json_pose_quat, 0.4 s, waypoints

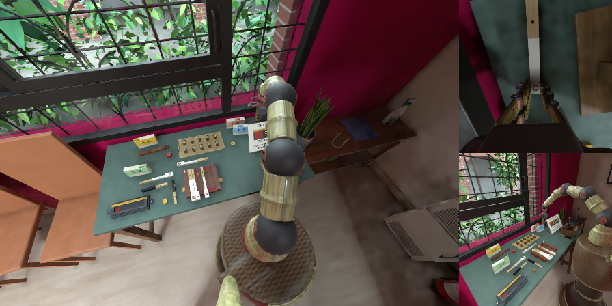R 659 -425 26, 0 0 -100, -92 38 0, 22. Base. Camera 41 152 906, 47 -26 -84, -48 -88 0
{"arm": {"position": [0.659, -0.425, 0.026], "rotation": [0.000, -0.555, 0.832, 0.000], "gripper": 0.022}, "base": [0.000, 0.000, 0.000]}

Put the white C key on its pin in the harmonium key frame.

{"arm": {"position": [0.659, -0.425, 0.030], "rotation": [0.000, -0.555, 0.832, -0.001], "gripper": 0.012}}
